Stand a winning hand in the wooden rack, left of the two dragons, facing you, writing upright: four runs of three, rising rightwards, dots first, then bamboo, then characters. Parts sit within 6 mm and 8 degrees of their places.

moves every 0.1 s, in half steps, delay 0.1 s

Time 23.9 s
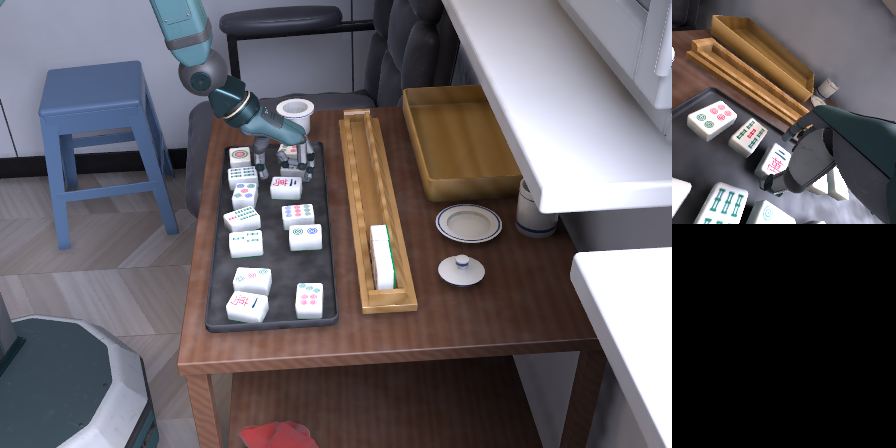C537 R471686540501600508600500492041t515508624i515585625m506543574e414550533

R500522500
hold
hold
hold
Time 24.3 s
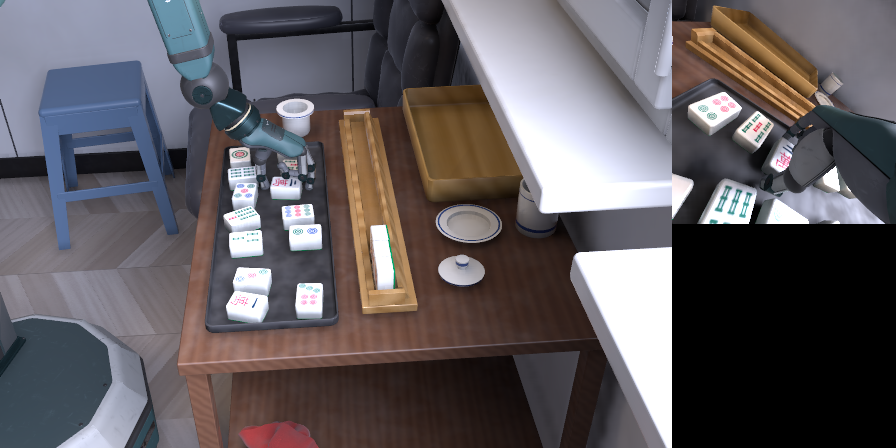C537 R471691540501600509600500492041t515508624i515585625m506543574e415555533

Rt500505500i500495500
hold
Ri500495500
Rt500503500i500495500
Rt500503500i500495500
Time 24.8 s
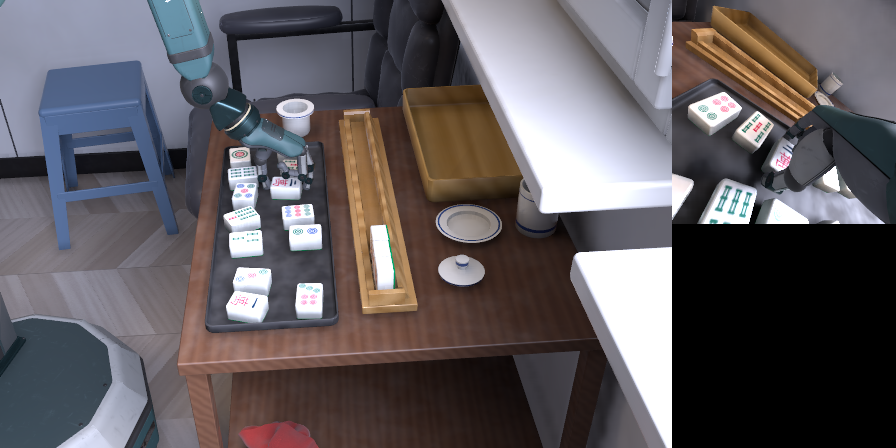C537 R471691540501600509600500492034t515512624i515580625m506543574e414555533

Rt500503500i500495500
Rt500501500i500498500
Rt500505500i500496500m500500498
R499500498490486501500m500500497
R501502497473462501500t501506499i501494499m500500497
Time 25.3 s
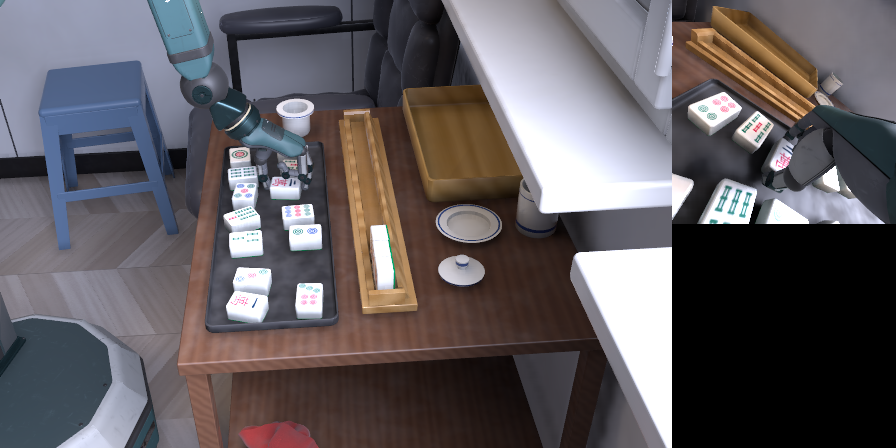C537 R471691540501600509600500492032t515513625i515577626m506543574e414555533

R501502496459444497500t501506499m500500497
R499502496455438492500m500500497
R494504496453438487500m500500497
R494506496453440480500
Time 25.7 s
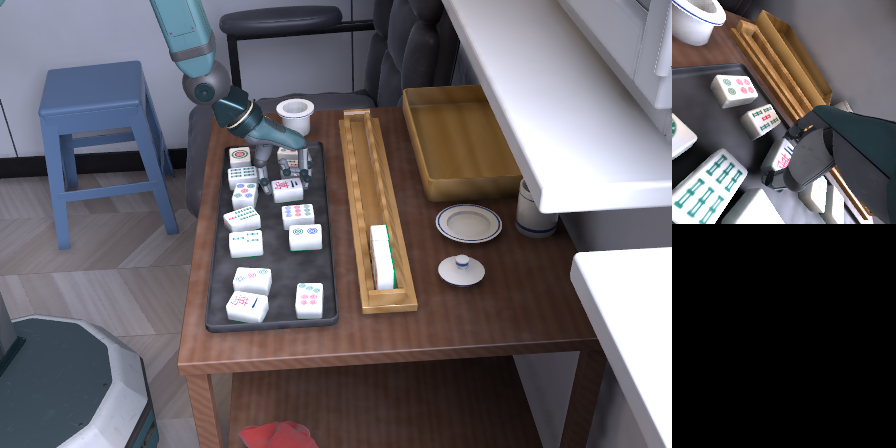C537 R471691539505599484597500526031t516514624i516577625m507543570e414555534

R492506494451444475500t499506500m500501498
R492508494451448468500
R495498493474474481500
R505482496516518509500
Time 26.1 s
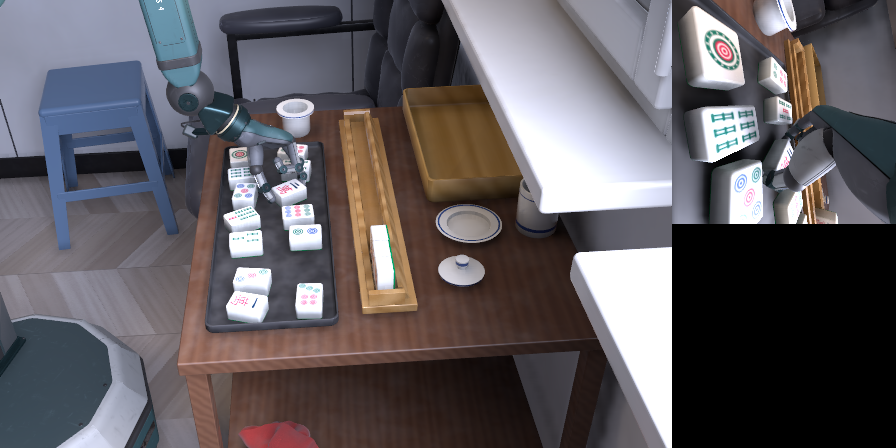C537 R470691537533585459578499562031t515514624i516577625m507544567e415558536

R511472496547552530500
R513474495557568531500
R513480495558574522500
R513488494558578514500
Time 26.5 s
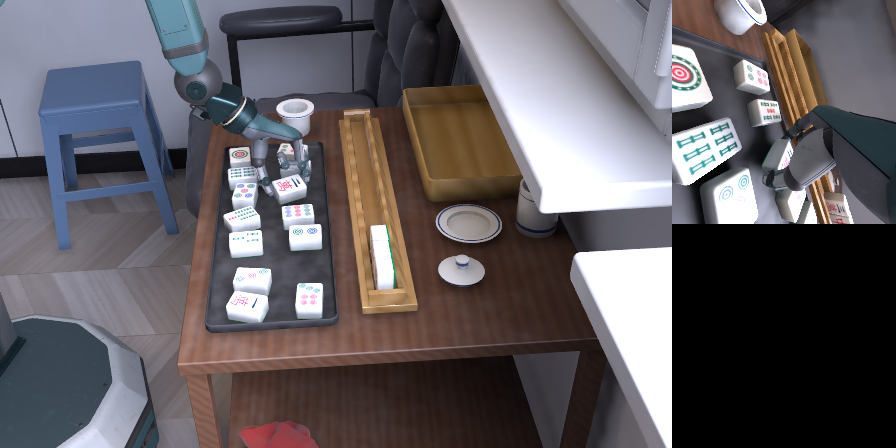C537 R471688536512596474592499539031t514514625i516577625m506544567e414552534

R509492490556578504500
R504494488556578496500
R500496487557576489500t502506500i500494500
R499500485559574480500
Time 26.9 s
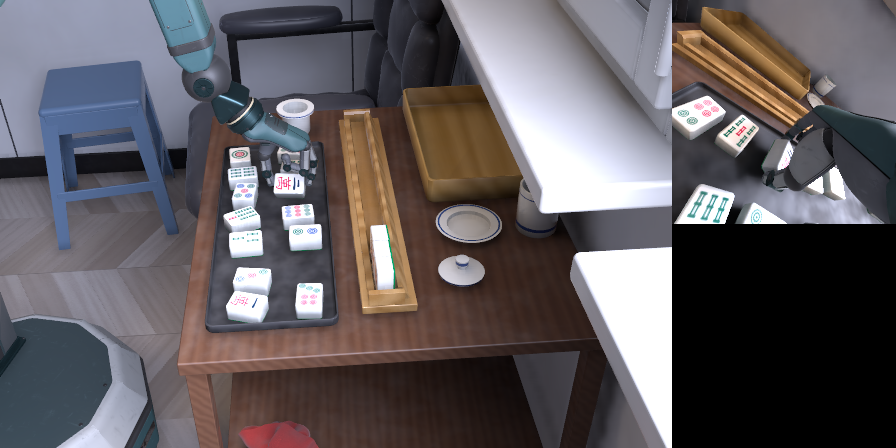C537 R473686536503599512599499484031t514514625i516577625m506544567e414551531

R495508485559568469500
R491514486560562460500
R487516486549548464500
R484514484528528478500
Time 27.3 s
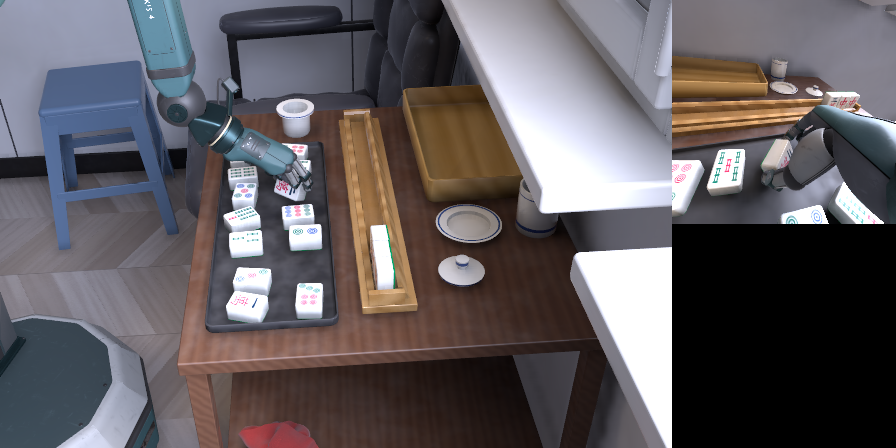C537 R473687535535583544579499438031t516514625i515577626m506544567e415558528

R487510486511512490500
Rt499506499
hold
hold
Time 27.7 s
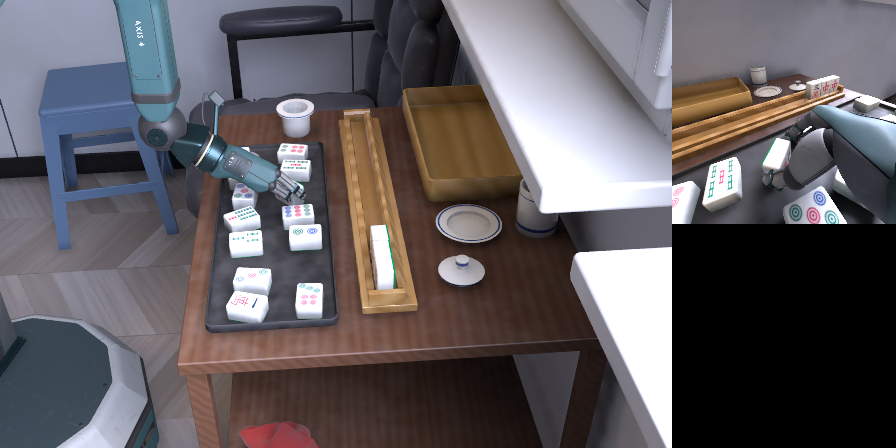C537 R471688533549572549570500429031t516514625i515577626m506544567e416565526

Rt500503500i500497500
R500500500t501500500i500500501
Rt501498500i500502500
Rt500496500i500504499
R500498500t500494500i500507499m500500502
R500494500498498501500t500496500m500499504
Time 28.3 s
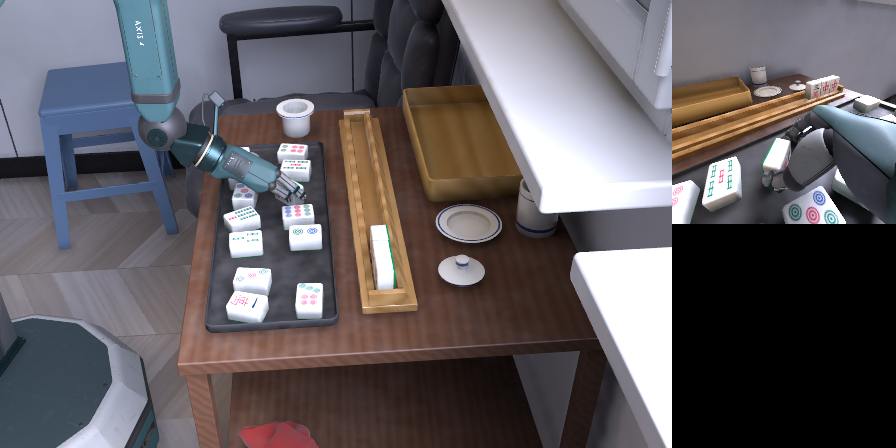C537 R471688533549572549570500429035t516512625i515579626m506544567e416565526

R502474499494494506500t500499500i500503500m500499505
R504456501486488513500m500500505
R510456503469472526500
R512472504455456535500
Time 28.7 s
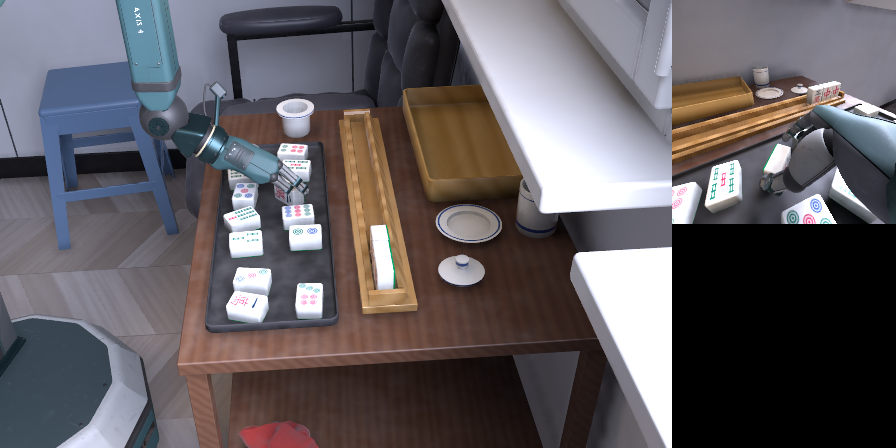C537 R472684533544577547573500432040t516509625i515585625m506543572e415558526

R515486506445442536500m500500501
R512492504441432531500
R510494505440424523500
R509496507441422512500
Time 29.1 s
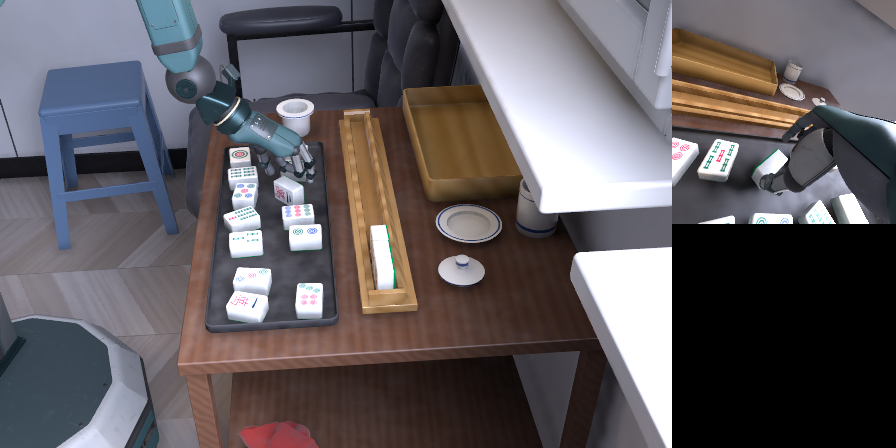C537 R473681532510597524594499465040t515509625i515585625m506544574e413547528

R507500508442420503500
R503500508441420495500
R498502507440422487500
R496504506439426477500
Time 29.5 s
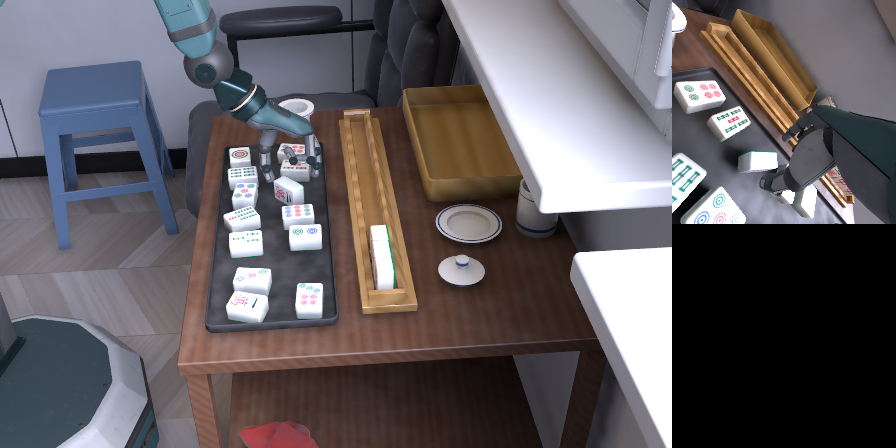C537 R474680532504599484598499521040t515509625i515585625m506544574e412546531

R493508505437430465500
R491508503439440460500
R492504503460464471500
hold
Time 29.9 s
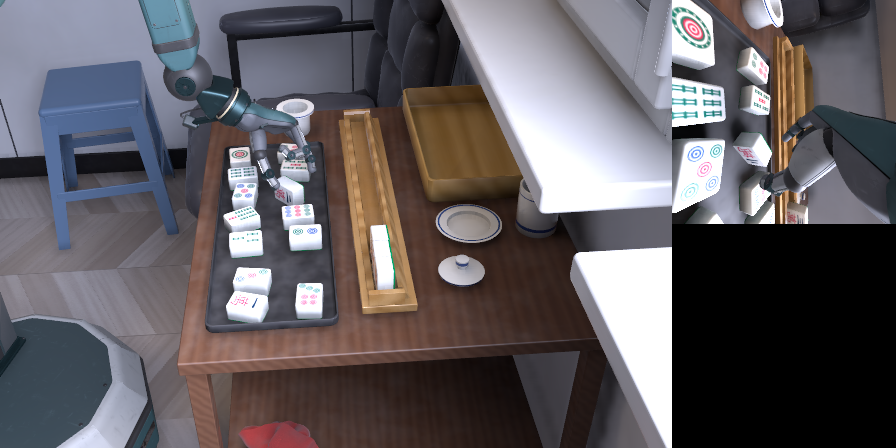C537 R474681532541579454575500566040t515509625i515585625m506544574e414551534

R500502500497498497500
hold
hold
R499516498t500505500i500494500
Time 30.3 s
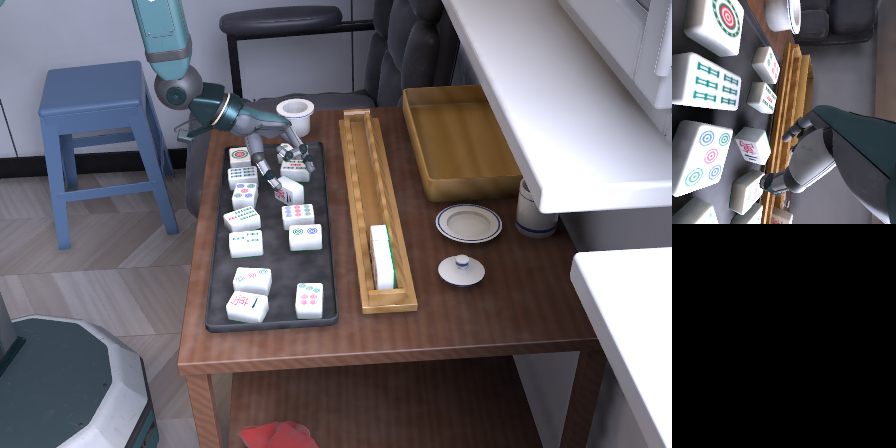C537 R474681532548573452571500570040t515509625i515585625m506544574e414553534

R497534499499500498500t500511500i500488500
R498544501t500511500
R500540500497498499500t500502500i500498500
R498526501t500504499i500496499m500500497
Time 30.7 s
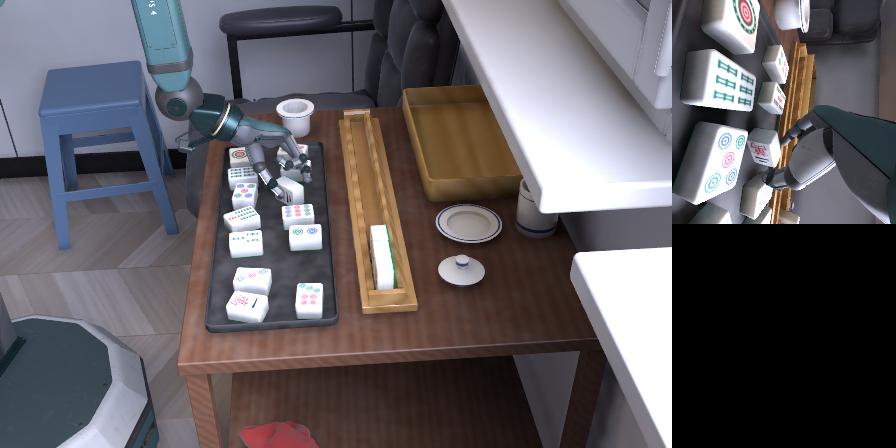C537 R474686532548573451571500570026t516517625i515575625m506544574e415559534

Rt500499500i500499500m499500500
Rt500504499i500494499m500500499
Rt500501500i500500501m500500502
Rt500504500i500497500m500500501
Rt500504500i500496500
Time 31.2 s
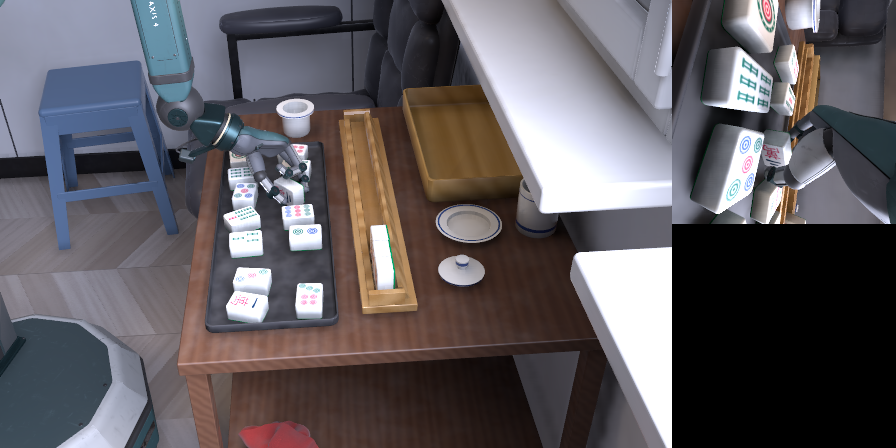C537 R474690532549572451570500571022t516521624i515572625m506543573e415562534

Ri500495500
Rt500504500i500496500
Ri500496500
Rt500503500i500495500
Rt499504500i500495500
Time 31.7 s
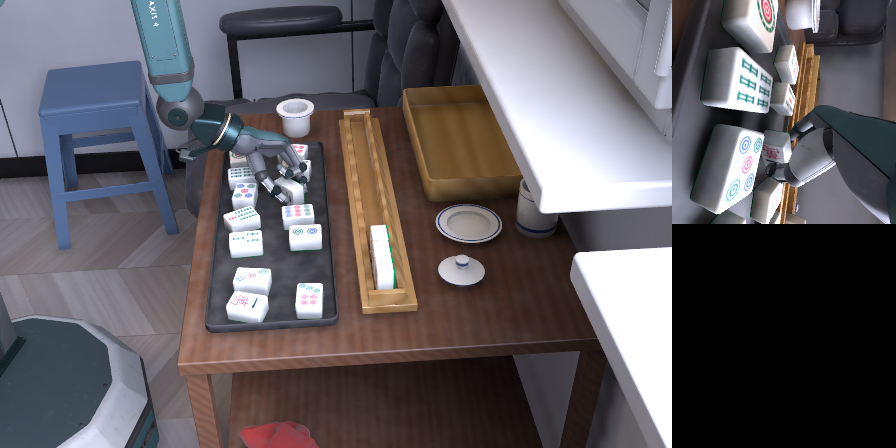C537 R474690532549572451570500571013t516526624i516566625m506543574e415562534

Rt499500500i500499500
Rt500504499i500496498m500500499
Rt500505499i500495498m500500497
R502500499505504502500t500506499i500494499
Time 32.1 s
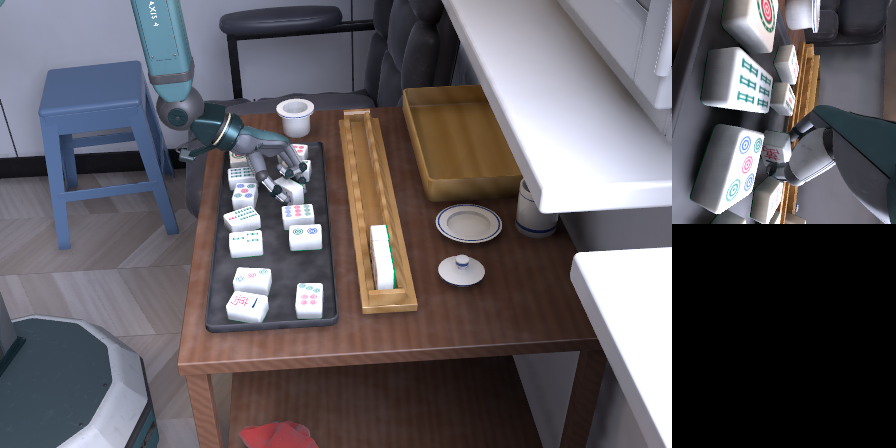C537 R474690532549572451570500571012t515526624i515564625m506543573e415562535

R505496496526524519500i501495499m500500497
R510494492548546536500t501506499m500500497
R509494490560562539500m500500497
R505494490560570532500m500500497
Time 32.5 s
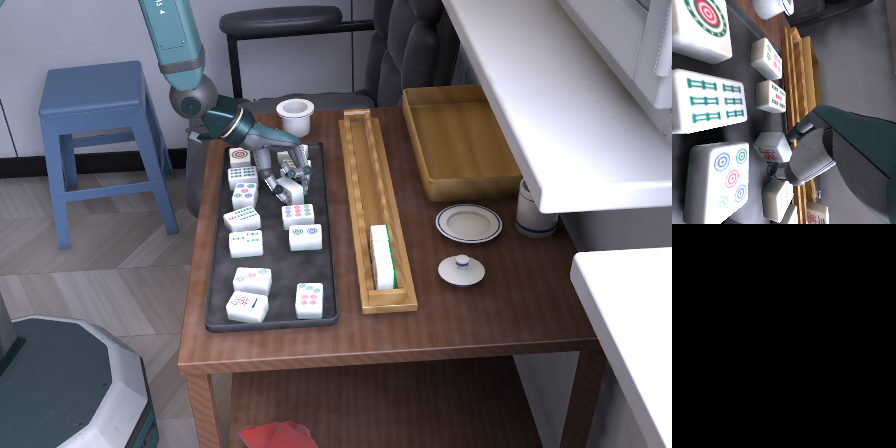C537 R474690531526589462584499554012t515527624i516564625m506544569e415558533

R501496491558574522500
R501498491557576512500
R497500491558578503500
R495502491558580495500
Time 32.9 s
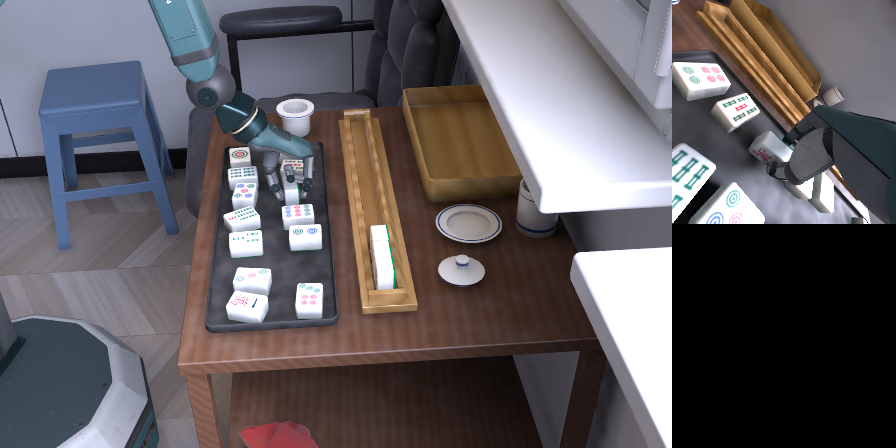C537 R474690531501600496600499503012t515527624i516564625m506544567e414554529

R491504493559578486500
R488504496558574478500
R487506498560568466500
R487506500553556465500
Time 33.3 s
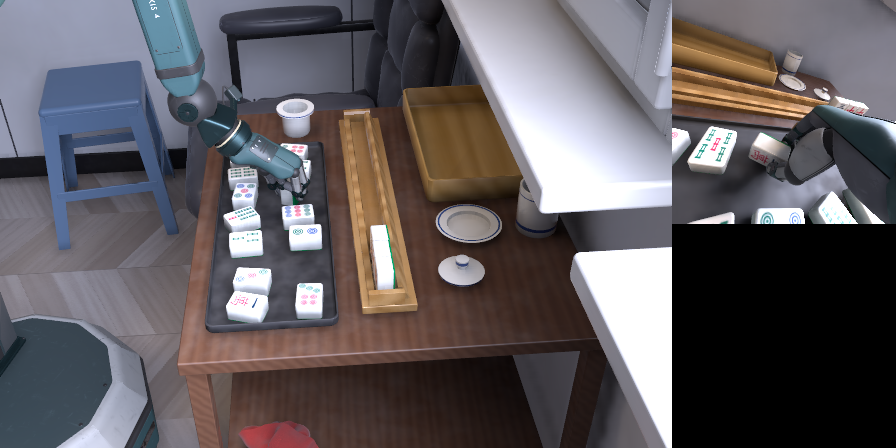C537 R472690531520592533587499450012t515527624i516564625m506544567e415556527

R497488499514514491500
R510468499469468521500
R517462500445440532500
R516472503442430528500
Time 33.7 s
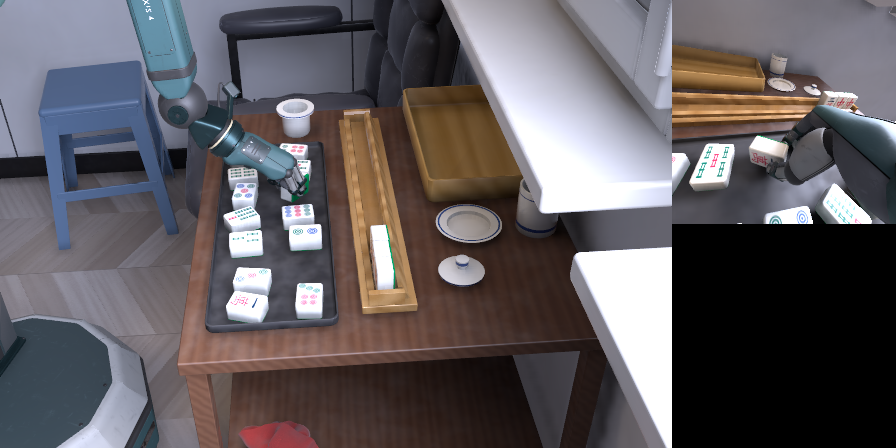C537 R473686531521592534586499449012t515527624i516564625m506544567e415556526

R517480507441424520500
R517484511443422511500
R512488515444422503500
R505492515445422494500
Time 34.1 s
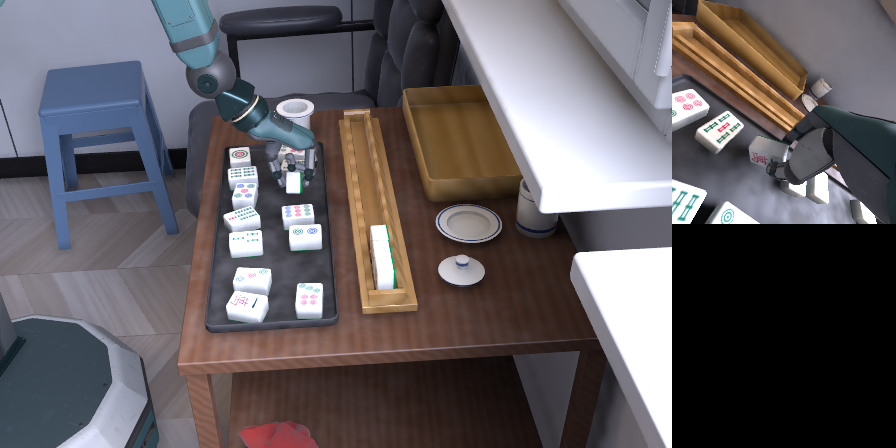C537 R475683531501600497600499502012t516527624i516564625m506544567e413549529

R503498516444424485500
R500502517444428479500
R493508517446436472500
R489512518453446468500
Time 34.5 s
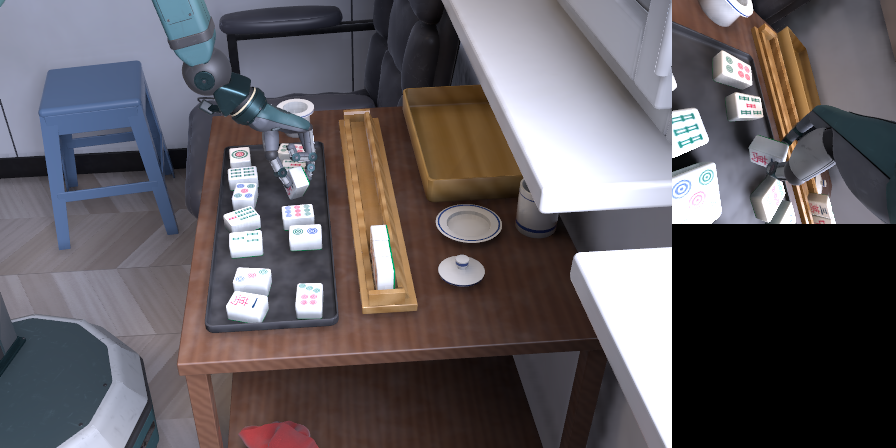C537 R476682533523590463585500552012t516527624i516564625m506544567e413549533

R485514518471468476500
R486512515494490494500
R496506506523520517500
R506500498547548532500
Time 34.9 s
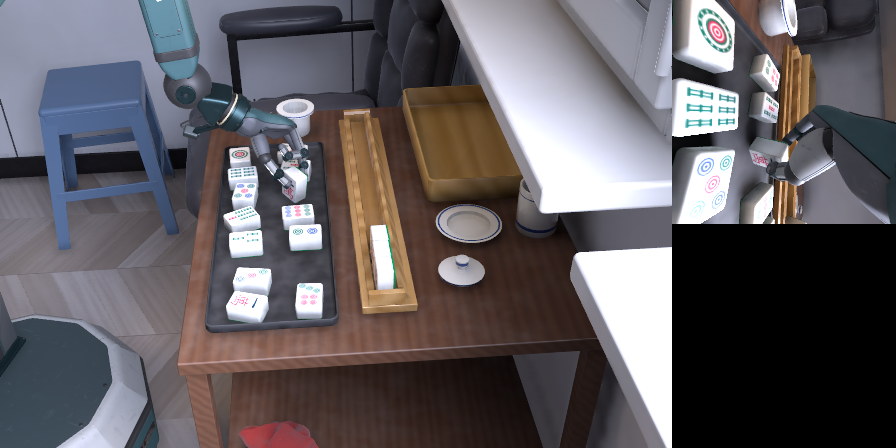C537 R474684536540580456574499567012t515527624i516564625m506544567e414554536

R510494492559566535500
R509494490560574528500
R507496489559578518500
R504492488554574509500
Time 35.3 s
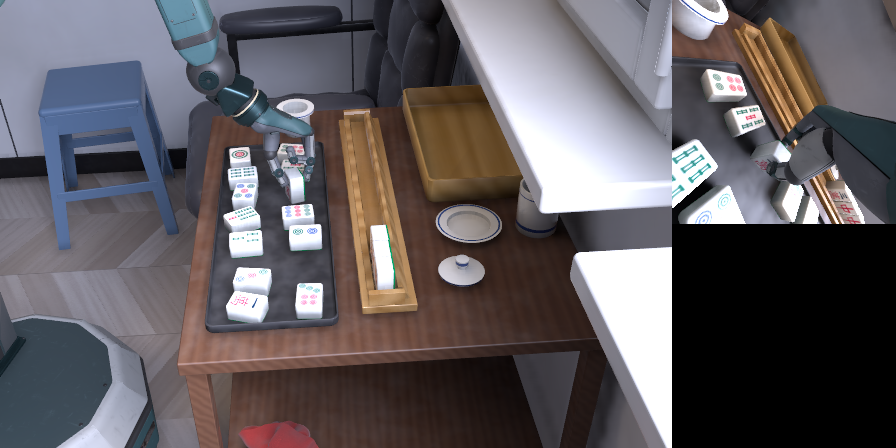C537 R475685536505598483597499525012t515527624i516564625m506544567e414550533

R505468490533548503500
R510444486
R526448472498502501500
R542470456492498501500
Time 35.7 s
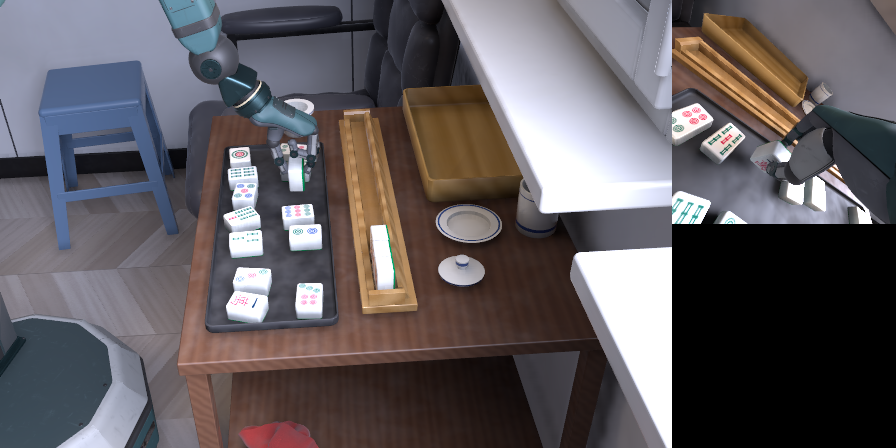C537 R476677534500600502600500496012t515527624i516564625m506544567e412545530

R556488442490496501500
R562496434487494500500
R563498432487494500500
R562500430487494498500
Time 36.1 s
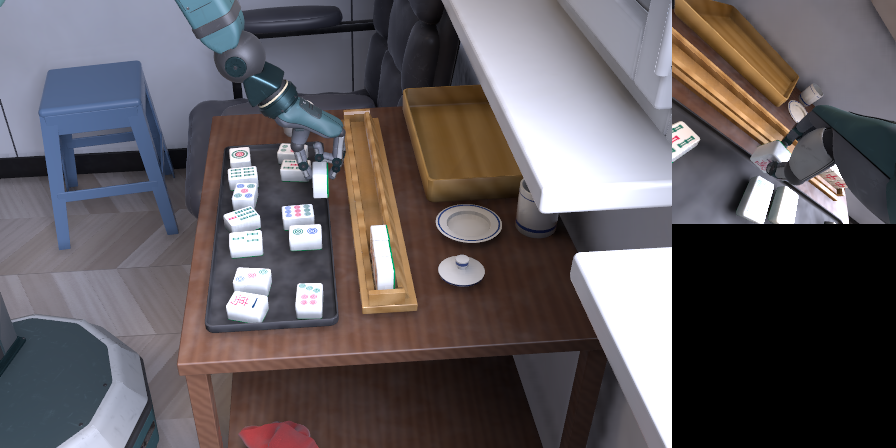C537 R488675522500600495600500499012t515527624i516564625m506544567e412546525

R562500430487494498500
R563500432487492498500
R563498432487492498500
R558498435487492498500
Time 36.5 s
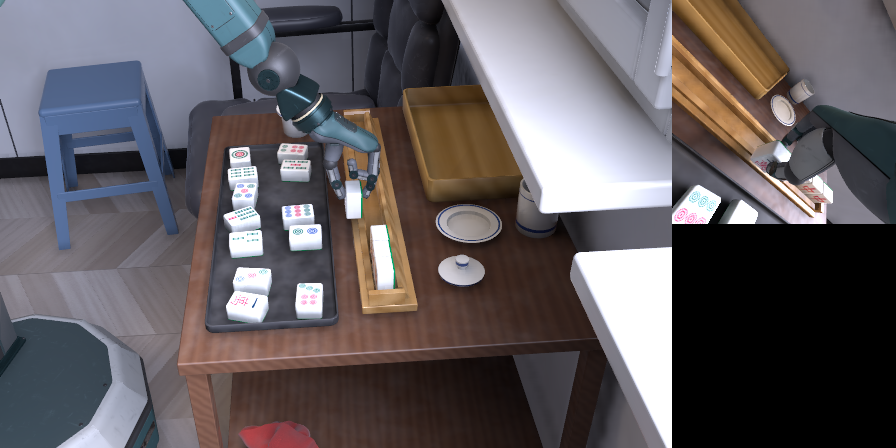C537 R502675508500599486600500504012t516527624i516564625m506544567e414556519

R536498458
R513500483
hold
R500498500t502506499
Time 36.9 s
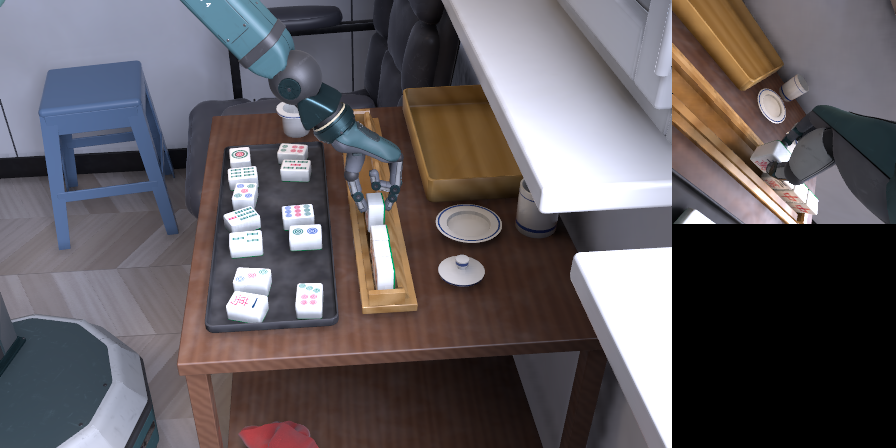C537 R508675500501598481600500507012t516527624i516564625m506544567e414563516

hold
hold
hold
hold
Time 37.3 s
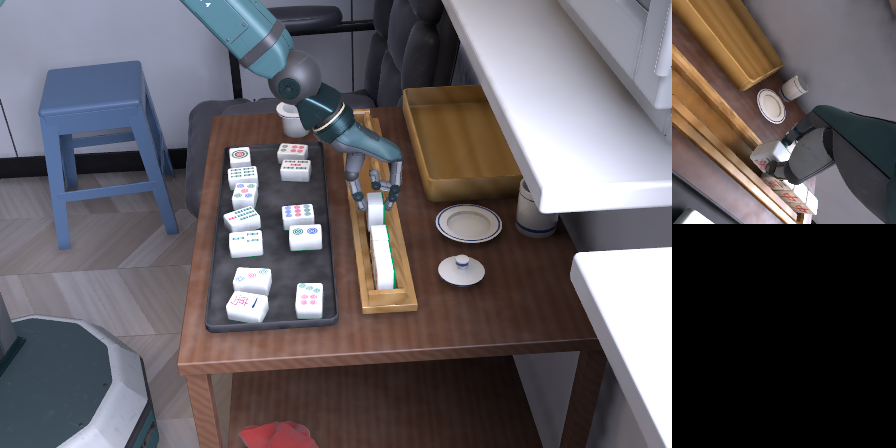C537 R508675500501598481600500507012t517527624i516564625m506544567e414563516

hold
R502512493
R502524489500502500500
R502530489
R501524491500502500500
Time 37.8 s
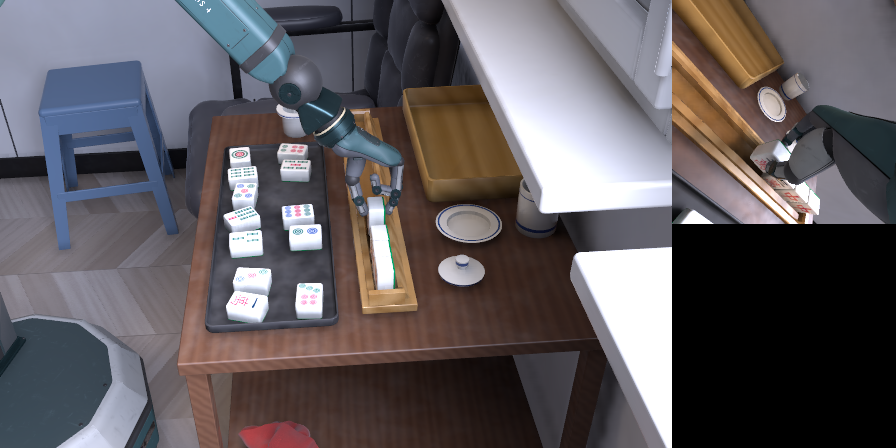C537 R508677499501598481600500506012t517527624i516564625m506544567e414566515

R500520494t499506498
R500514494
R499510496
hold
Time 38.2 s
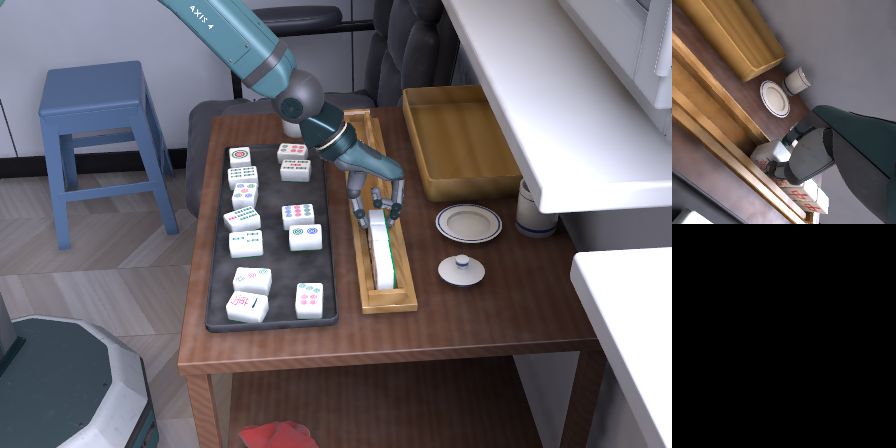C537 R509682498501598481600500506011t516527624i516564625m506544567e414571515

hold
Rt500503500i500498500
R500500500t501500500i500499500
Rt500498500i500502500
Rt500496500i500504500
Rt500489500i500512500m500500502
R499494498t499483500i500520500
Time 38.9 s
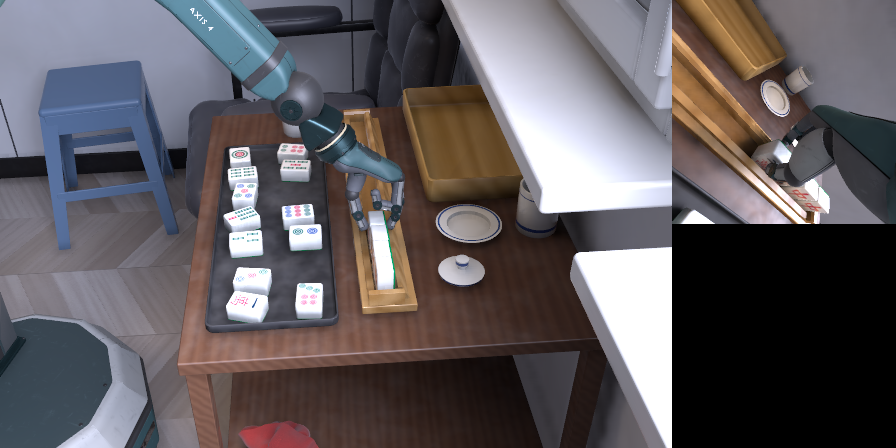C537 R509682498501598481600500506016t516524624i516567626m506544567e414571515

R492472494500502500500t499486500i500516500m500500505
R480452484500504500500m500500505
R452458466502508499500m500500504
R427478449503512501500
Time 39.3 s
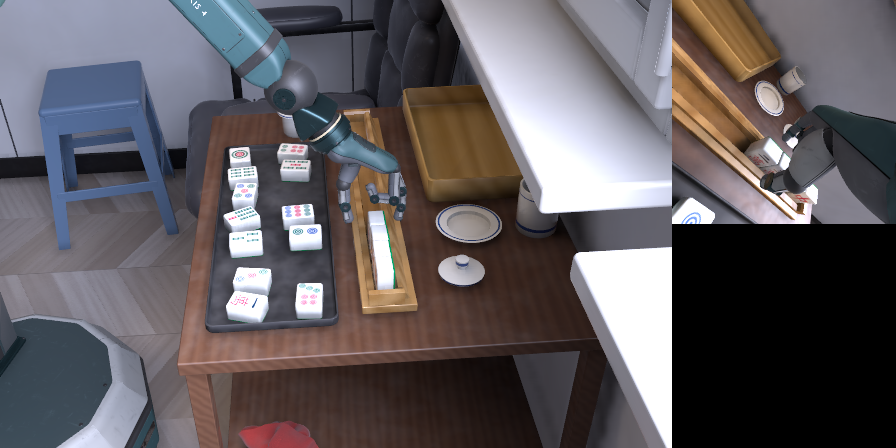C537 R506675495501598481600499504040t515509624i515585626m506543572e414565514

R410492436503516501500m500500501
R404498431503518501500m500500501
R402506432503518501500
R407514433501518502500
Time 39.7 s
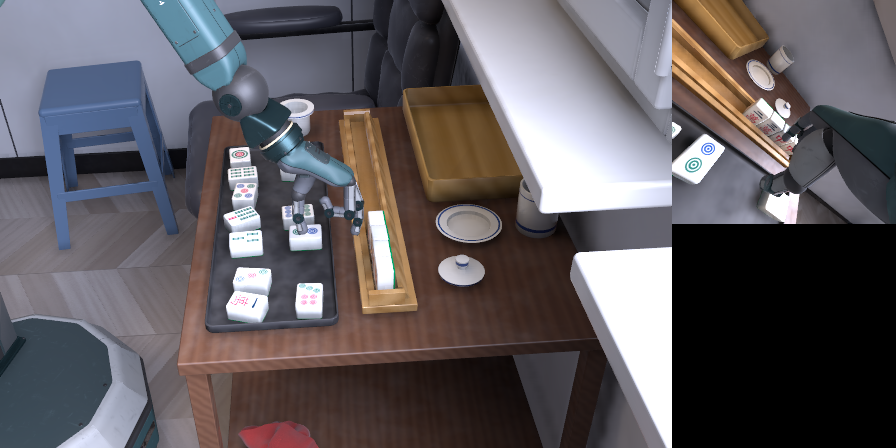C537 R487674483499599483600499492041t515508624i515585626m506543574e410551507

R411524433501518502500
R415532436500518500500
R416538440500518500500
R423538444501518502500
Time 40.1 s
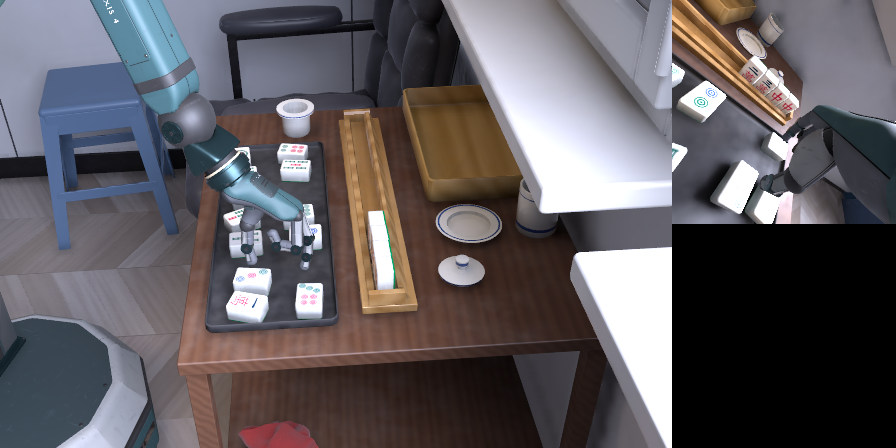C537 R469679470497599484598499479041t515508624i515585626m506543574e406548498

R451524462
R480510484500504500500
hold
hold
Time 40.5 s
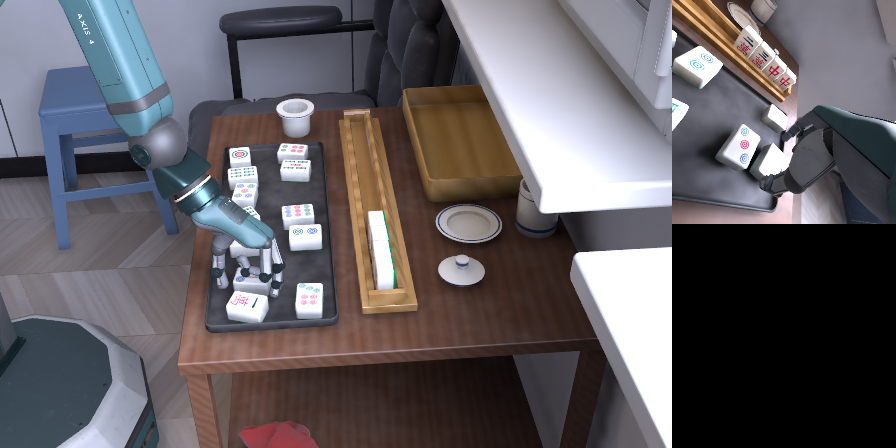C537 R461684464496599484596500473041t515508624i515585626m506543574e404550492

hold
hold
R500514500
R499528498
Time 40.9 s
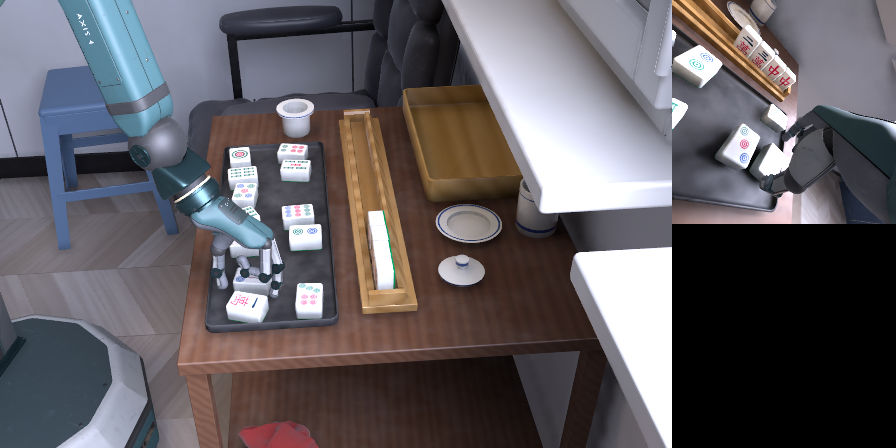C537 R461684464496599484596500473041t515508624i515585626m506543574e404550492

R499536498
R500534500
R500522500
hold
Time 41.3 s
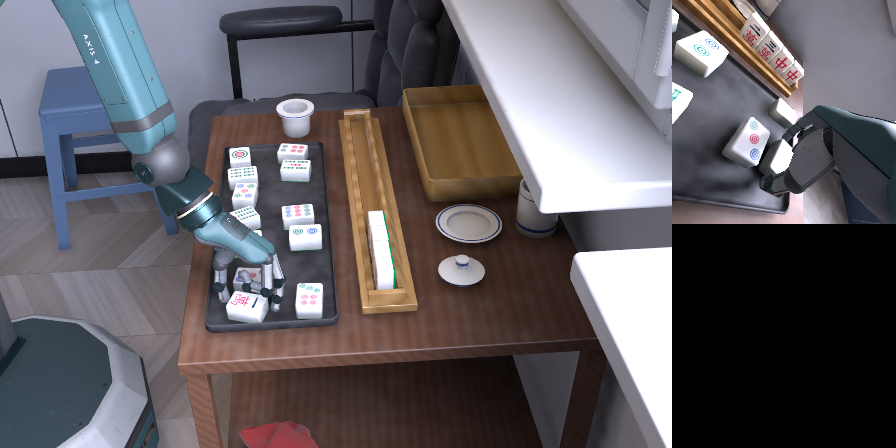C537 R461691463496599484596500473041t515508624i515585626m506543574e405556491

R498500501500500500500
hold
R500500500t500505500i500496500
hold
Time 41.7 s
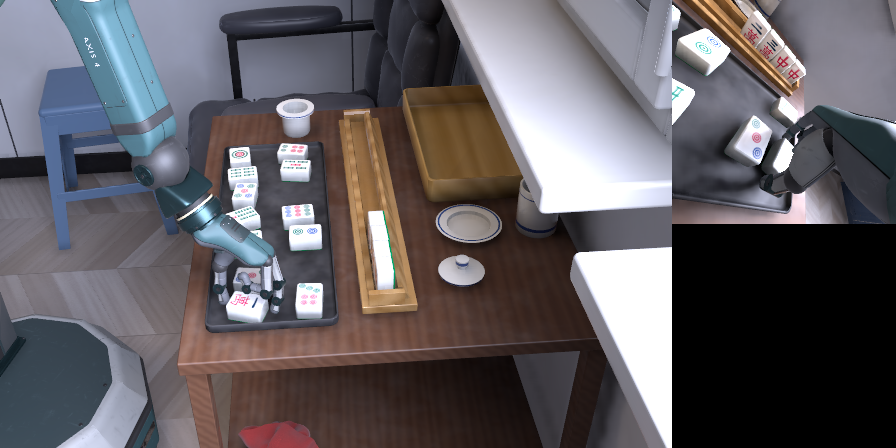C537 R461691463496599484596500473041t515508624i515585626m506543574e405557491

Rt500505500i500496500
Rt500504500i500495500
Rt500504500i500495500
Ri500495500
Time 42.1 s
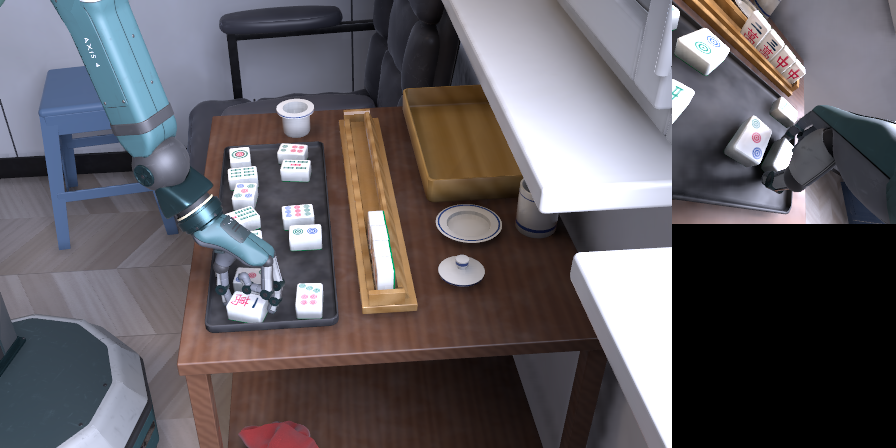C537 R461691463496599484596500473032t515514624i515580626m506543574e405557491

Rt500501500i500497500
Rt500507499i500492499m500500498
Rt501514498i501486497m500500497
Rt501516498i501485497m500500497
R500494500t501517497i502484497m500500497
R500464500m500500497
R503432501m500500497
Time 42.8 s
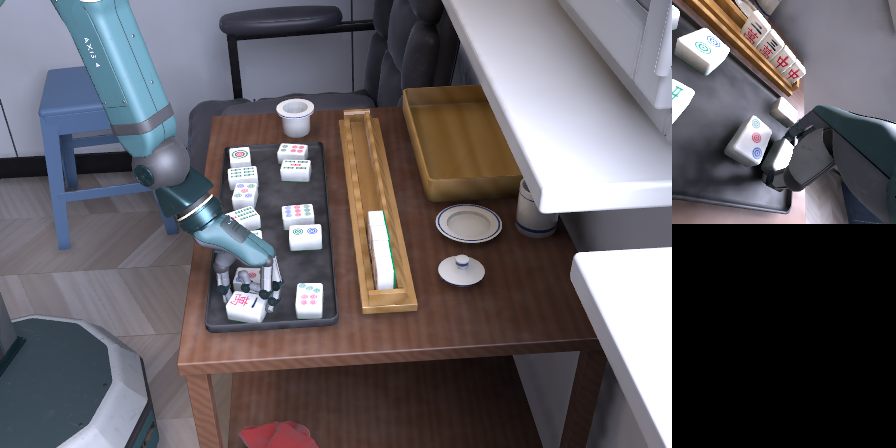C537 R461691463496599484596500473030t515515624i515577625m506544571e405557491

R511424513500496500500t501517498m500500497
R522440528500492500500
R541470551501488502500m500500497
R558494569501484502500
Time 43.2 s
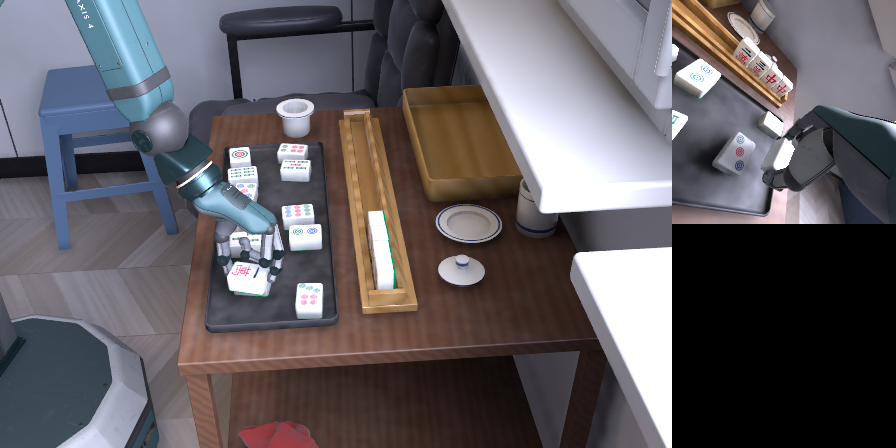C537 R463677466496599484597499475030t515515624i516577625m506544567e404545494

R565506579500482500500m500500497
R562510576500482500500
R543528557500488500500
R524546534500494500500m500501499
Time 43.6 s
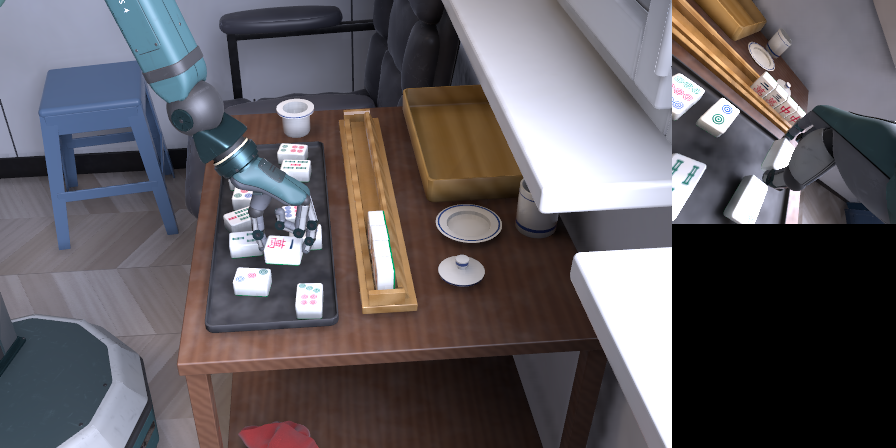C537 R475678481498599484599500487029t515515624i516577625m506544564e408547503

R510562516
R504562505499500498500
R499542503499500498500
hold
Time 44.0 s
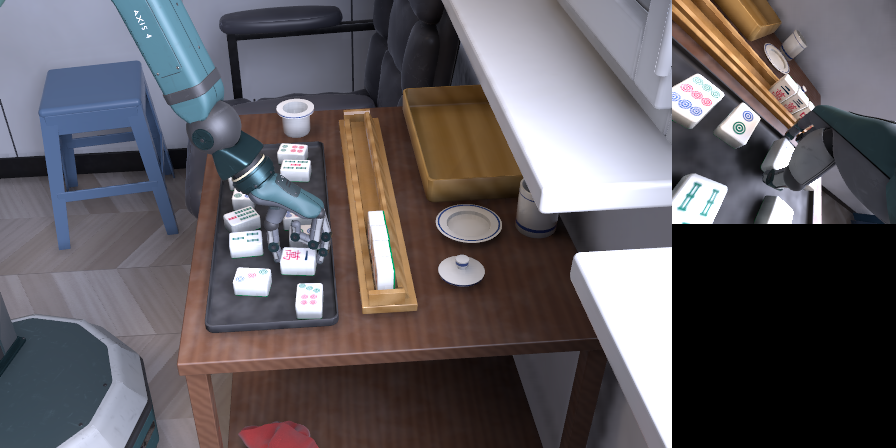C537 R478689485498599484600501490030t515515624i516577625m506545563e411558505

R500500500
hold
R500500500496494499500t501515498i501486498
R495502504474468498500t501512498i501488498
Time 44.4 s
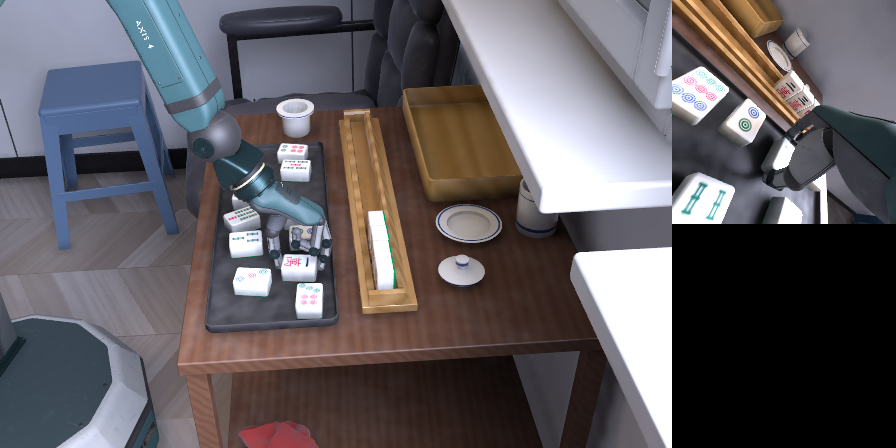C537 R478691485499599484600500490030t515515624i516577625m506545563e411560505

R491504510451442498500t500510499i500490499
R489508510435432491500t500509499i500491499
R489508510438442485500t500508499i500492499
R497492503484484495500t501507499i501492499
